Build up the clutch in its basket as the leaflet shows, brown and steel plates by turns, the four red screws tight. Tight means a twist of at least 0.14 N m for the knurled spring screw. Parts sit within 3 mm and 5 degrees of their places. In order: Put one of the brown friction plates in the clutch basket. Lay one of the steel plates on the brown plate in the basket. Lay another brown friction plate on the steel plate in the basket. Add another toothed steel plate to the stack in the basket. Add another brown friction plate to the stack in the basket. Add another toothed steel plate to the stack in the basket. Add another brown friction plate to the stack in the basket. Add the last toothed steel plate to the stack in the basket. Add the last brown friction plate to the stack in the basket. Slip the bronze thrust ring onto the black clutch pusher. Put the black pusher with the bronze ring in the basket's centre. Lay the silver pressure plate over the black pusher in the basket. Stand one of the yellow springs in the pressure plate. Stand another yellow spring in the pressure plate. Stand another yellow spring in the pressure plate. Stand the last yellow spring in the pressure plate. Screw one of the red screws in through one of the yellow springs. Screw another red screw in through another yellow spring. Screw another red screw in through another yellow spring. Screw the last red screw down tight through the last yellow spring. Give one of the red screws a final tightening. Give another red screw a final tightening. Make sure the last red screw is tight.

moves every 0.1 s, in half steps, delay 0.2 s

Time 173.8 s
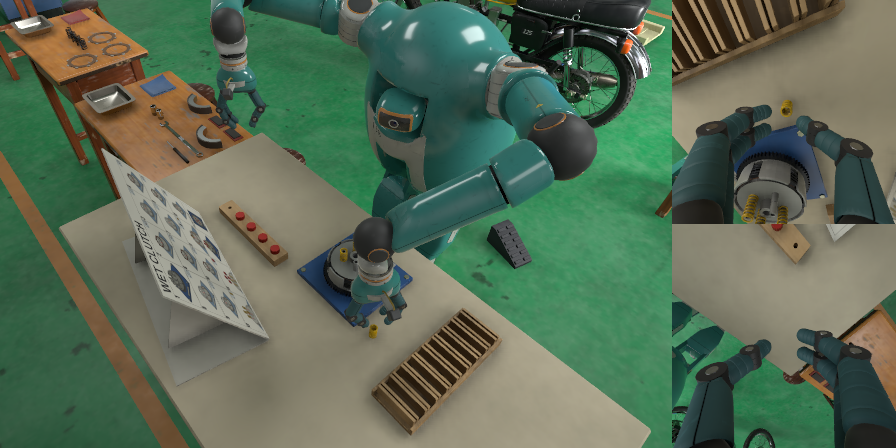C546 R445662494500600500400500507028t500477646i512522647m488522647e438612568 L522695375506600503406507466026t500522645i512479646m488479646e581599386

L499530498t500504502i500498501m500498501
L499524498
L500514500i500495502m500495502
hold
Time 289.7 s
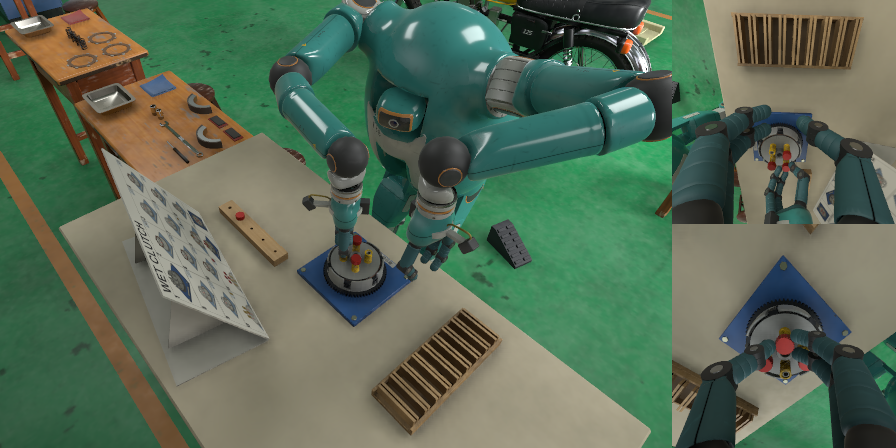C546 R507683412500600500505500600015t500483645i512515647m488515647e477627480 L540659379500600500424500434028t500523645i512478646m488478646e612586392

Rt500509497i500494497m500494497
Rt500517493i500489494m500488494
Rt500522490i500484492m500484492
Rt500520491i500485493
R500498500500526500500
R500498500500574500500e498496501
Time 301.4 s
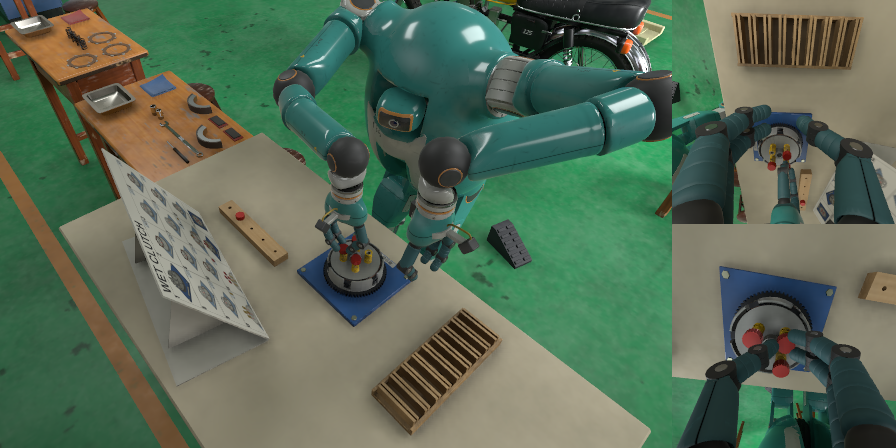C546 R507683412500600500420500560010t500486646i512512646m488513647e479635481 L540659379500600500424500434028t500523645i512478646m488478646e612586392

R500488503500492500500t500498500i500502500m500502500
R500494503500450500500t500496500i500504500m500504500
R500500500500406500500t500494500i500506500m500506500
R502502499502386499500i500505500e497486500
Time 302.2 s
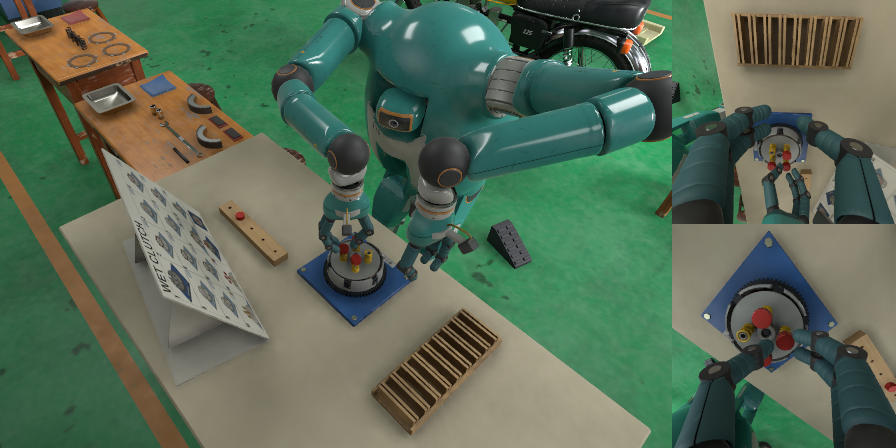C546 R507681412500600500401500486021t500480646i512518646m488519647e478632480 L540659379500600500424500434028t500523645i512478646m488478646e612587392

R498500501502380499500
R498500501500382500500e494488502
R498500501499382498500
R500498500502380499500
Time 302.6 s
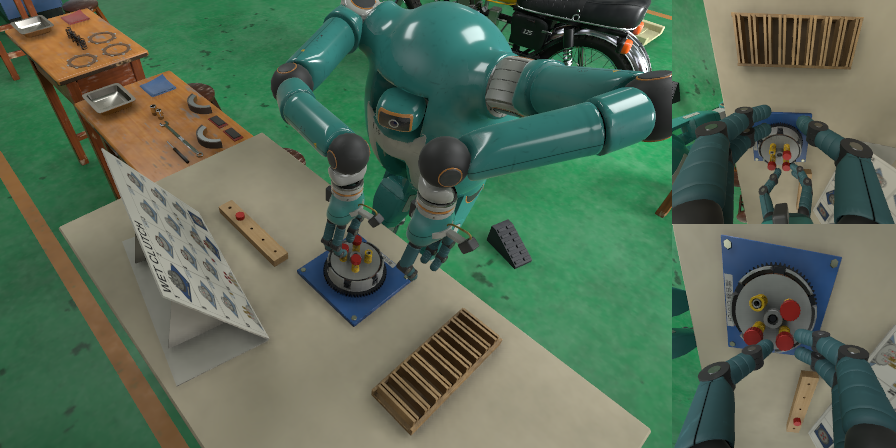C546 R507681412500600500448500414022t500480646i512519646m488519647e478631480 L540659379500600500424500434028t500523645i512478646m488478646e612586392

R500500500502380499500
R500500500500380500500
R500502500500382500500
R499500498502382499500e500490500
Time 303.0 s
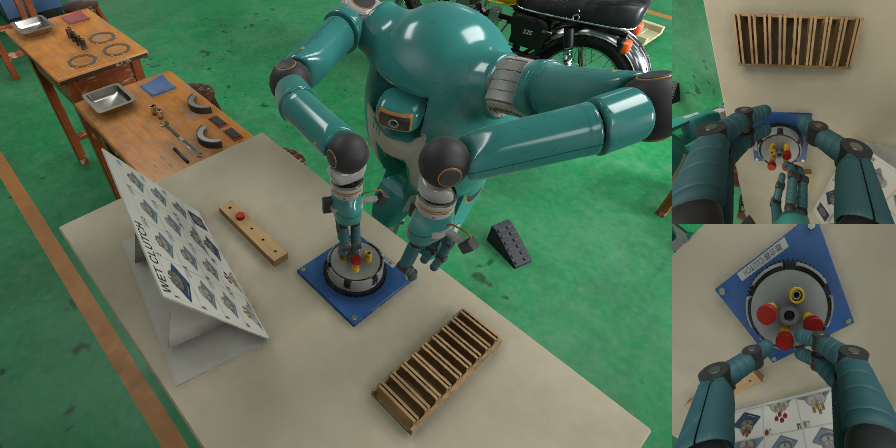C546 R507681412500600500533500406022t500480646i512519646m488519647e477629481 L540659379500600500424500434028t500523645i512478646m488478646e612587392

R499500498502380499500
R497500500500380500500
R500500500500380500500
R500502500500380500500
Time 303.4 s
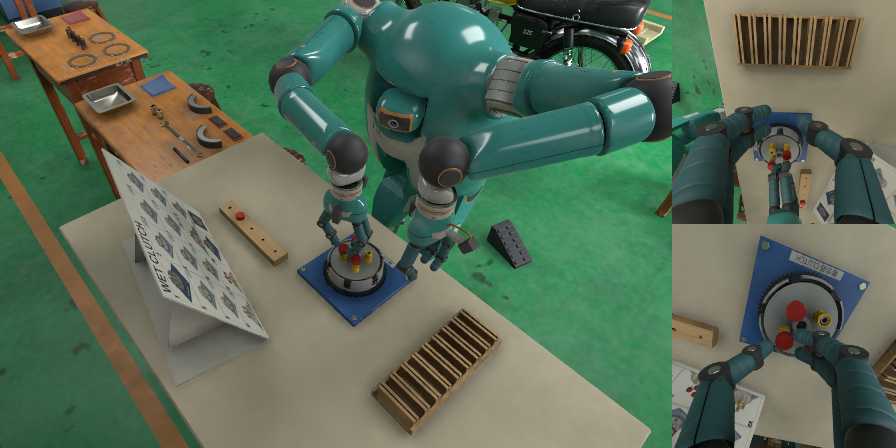C546 R507681412500600500594500465022t500480646i512519646m488519647e477628481 L540659379500600500424500434028t500523645i512478646m488478646e612587392

R502504499502380499500e502492499
R499506498502382499500
R499508498500390500500
R500506500500430500500
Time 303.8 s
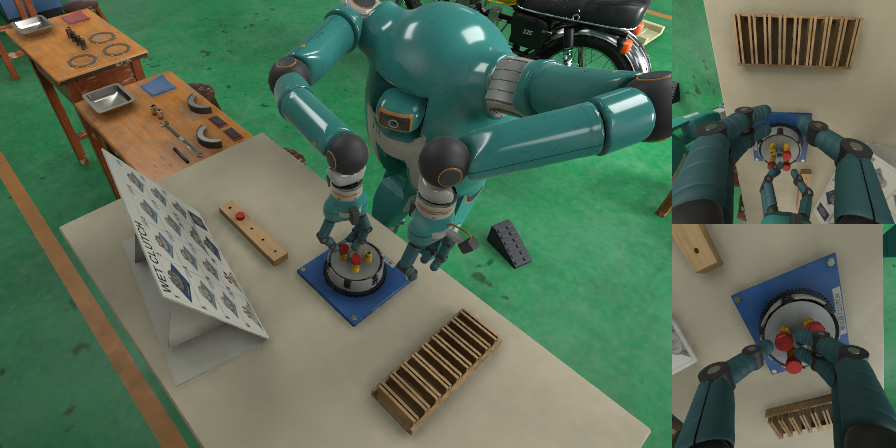C546 R507682412500600500586500550022t500480646i512519646m488519647e477627480 L540659379500600500424500434028t500523645i512478646m488478646e612587392

R501502502500472500500
hold
hold
Rt500504500i500496500m500497500
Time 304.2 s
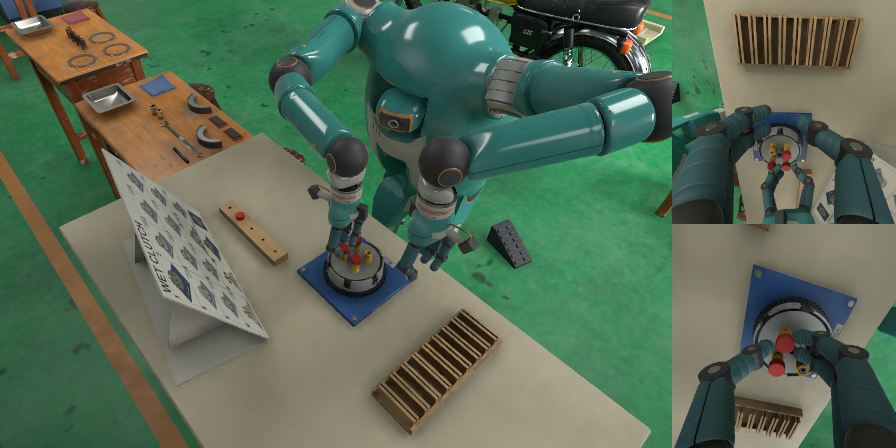C546 R507683412500600500549500587022t500480646i512519646m488518646e477627480 L540659379500600500424500434028t500523645i512478646m488478646e612587392

Rt500505500m500496500
Rt500505500i500496500
Rt500500499i500495500m500496500
Rt500499499m500496500
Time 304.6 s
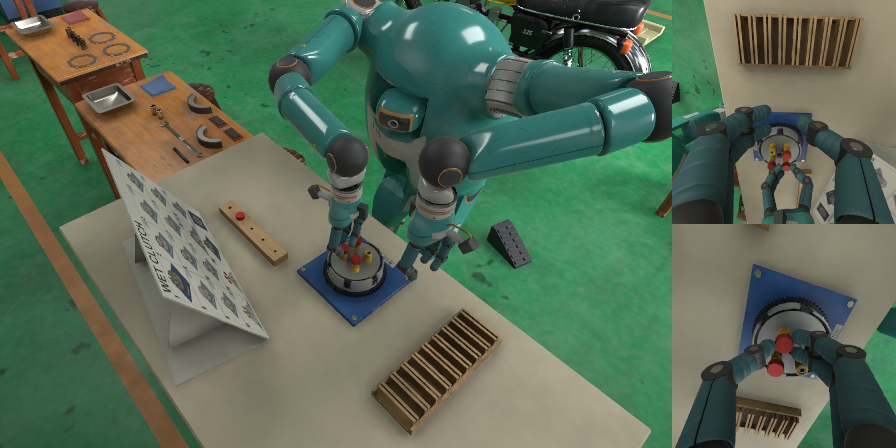C546 R507683412500600500549500587016t500482646i512516646m488515646e477628480 L540659379500600500424500434028t500523645i512478646m488478646e612587392

Ri500495500m500501500
Ri500495500
Rt500508498i500496498m500495498
Rt500515495i500490496m500488496
Rt500512496i500491496m500490497
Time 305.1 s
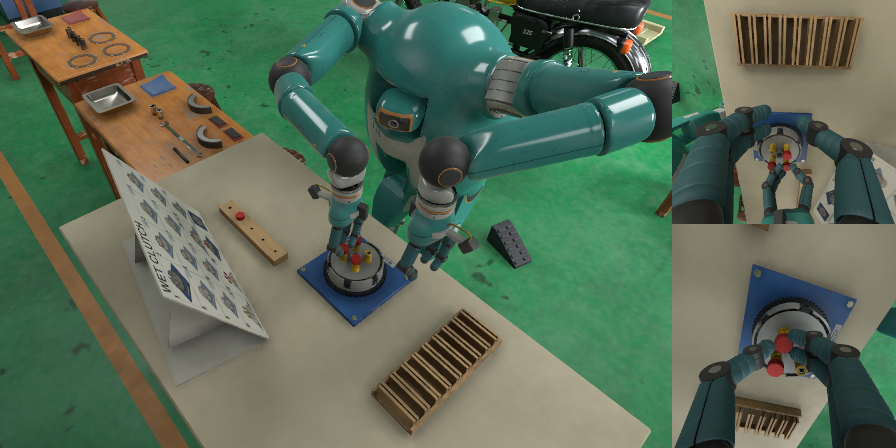C546 R507683412500600500549500587015t500481645i512512647m488514646e477628481 L540659379500600500424500434028t500523645i512478646m488478646e612587392

R500500500500508500500t500512495i500490495m500490496
R500500500500550500500t500512495i500489495m500490496
R500500500500594500500t500513495m500489496
R500500500500614500500i500490496e501500502
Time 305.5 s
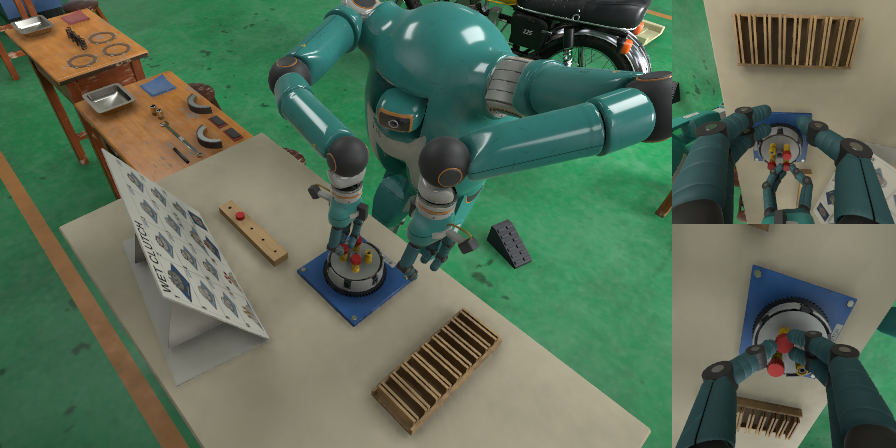C546 R507683412500600500551500586011t500484645i512511646m488512646e477628480 L540659379500600500424500434028t500523645i512478646m488478646e612587392

R500502500498618501500t500514494i500489496m500488496
R500500500498620501500t500516493i500488495m500487495
R500504500500620500500t500512495i500490496m500490496
R500504500500618500500t500507497i500494498m500493497e500502500
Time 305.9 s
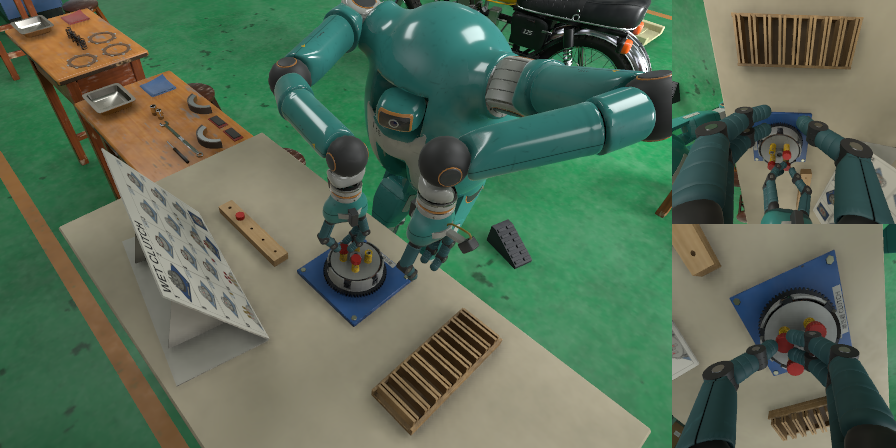C546 R507682412500600500596500527007t500486644i512510646m488511646e477628481 L540659379500600500424500434028t500523645i512478646m488478646e612586392

R498506501500620500500t500503499
R498506501500620500500t500504499
R498506501500620500500
R498506501500620500500t500506498i500493497m500492497e500506500
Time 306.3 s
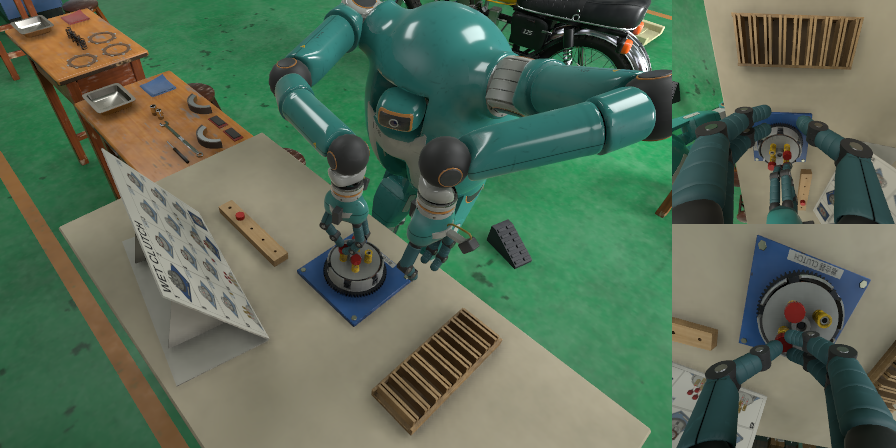C546 R507682412500600500582500443002t500490642i512509645m488510646e477629481 L540659379500600500424500434028t500523645i512478646m488478646e612586392

R500506500500620500500
R501506502500620500500t500507497i500492496m500491496
R501506502500620500500
R501506502500620500500t500509496i500490495m500489495e500508500
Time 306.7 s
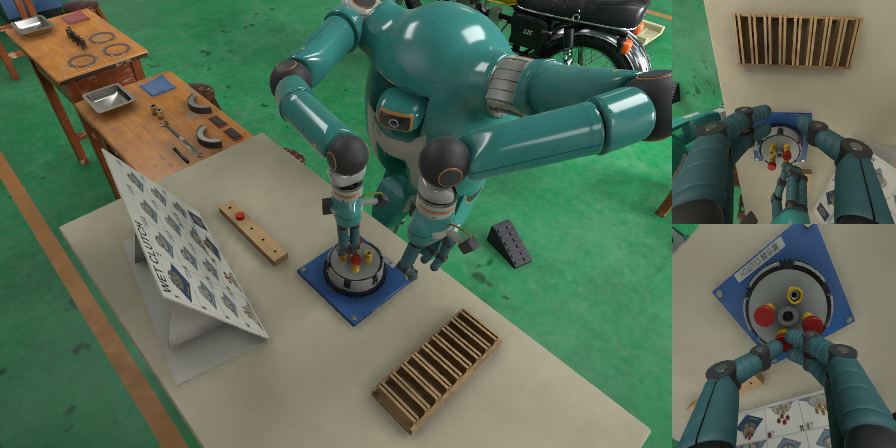C546 R507682412500600500508500400002t500490643i512509646m488510646e477630481 L540659379500600500424500434028t500523645i512478646m488478646e612586392

R501506502500620500500
R501506502500618500500t500510495i500489495m500488495
R503506500501618502500
R503506500501620502500t500512494i500488494m500487494e504508499
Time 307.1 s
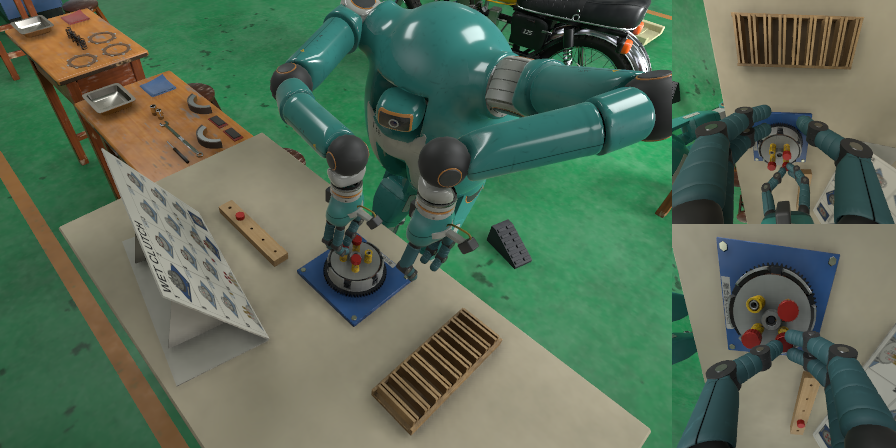C546 R507682412500600500428500430002t500490642i512509646m488510646e478631481 L540659379500600500424500434028t500523645i512478646m488478646e611586392

R503504500500620500500
R503504500498620501500
R503504500500610500500
R503504500500570500500
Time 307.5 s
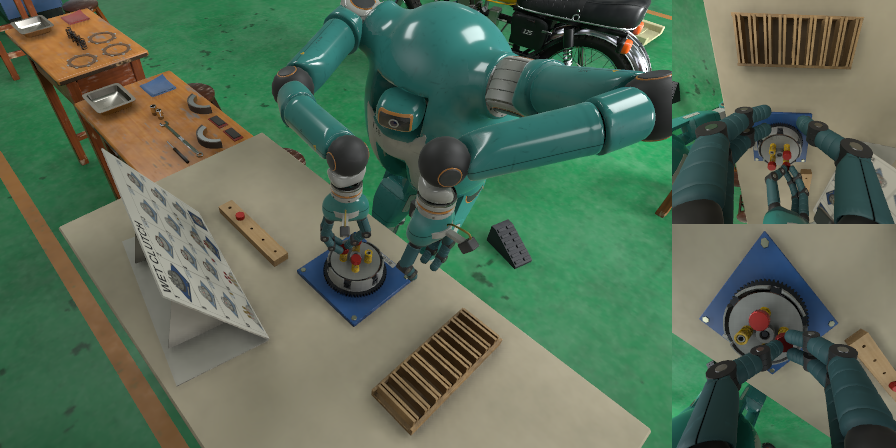C546 R507682412500600500401500511002t500490642i512509646m488510646e478633480 L540659379500600500424500434028t500523645i512478646m488478646e612586392

hold
R503504500500504500500
hold
Rm500486494
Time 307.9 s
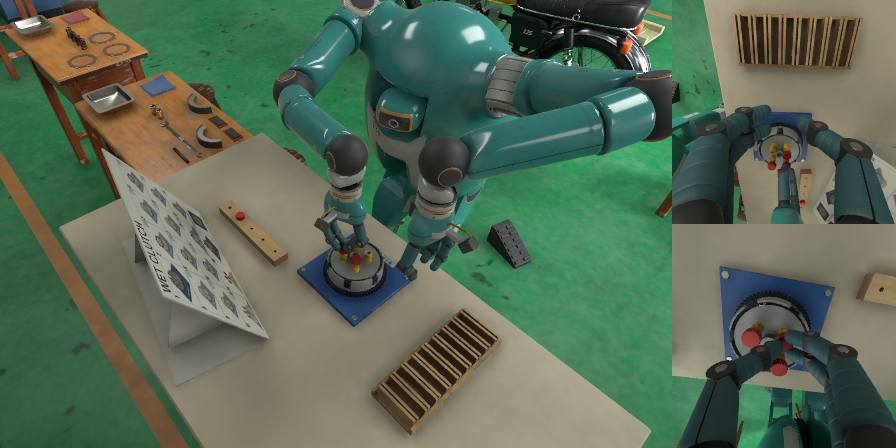C546 R506682412500600500420500560002t500490642i512509646m488510646e479635481 L540659379500600500424500434028t500523645i512478646m488478646e612586392

Rt500507497i500493496m500491496
Rt500497501i500502499m500501499
Rt500490503i500509501m500508501
Rt500489504i500510502m500509501
Rt500487504i500509502m500510501
Rt500487504m500504501
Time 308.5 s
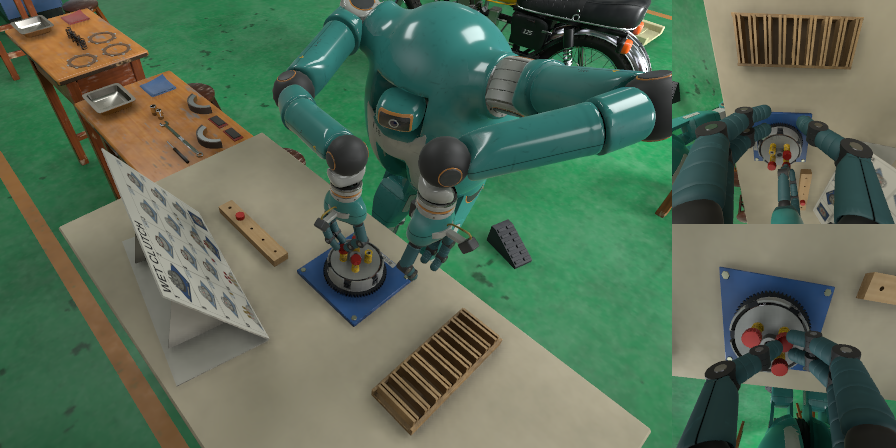C546 R506682412500600500420500560007t500489642i512513645m488513646e479635481 L540659379500600500424500434028t500523645i512478646m488478646e612586392

Rt500495501i500501500m500501500
hold
R503496498
R503490498
R502476499
